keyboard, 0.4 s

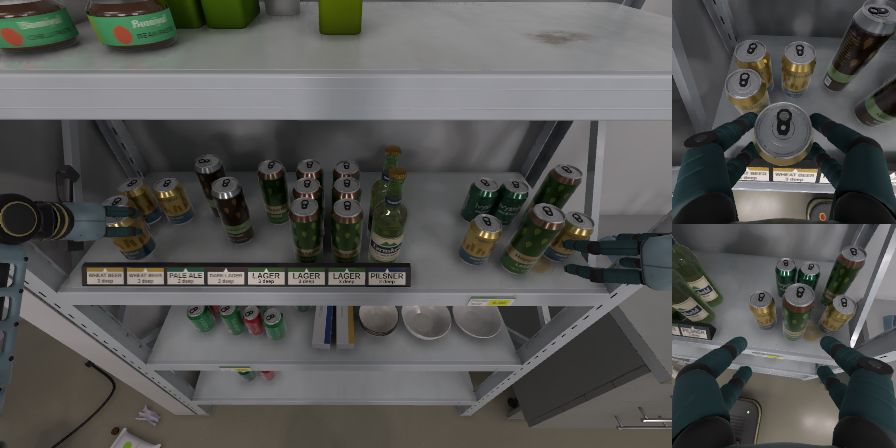R 403 348 282, -10 71 70, 99 0 14, 75, tips 19 -46 131, 19 46 131, -19 46 131, -19 -45 131. L -439 420 421, -1 72 70, 100 -1 2, 51, tips 18 33 130, 19 -34 131, -19 -35 131, -19 34 131. Base. Head 0 45. Camera 556, 0 71 71, 100 0 0

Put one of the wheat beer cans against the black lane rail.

L> a43 f4 w11 x15
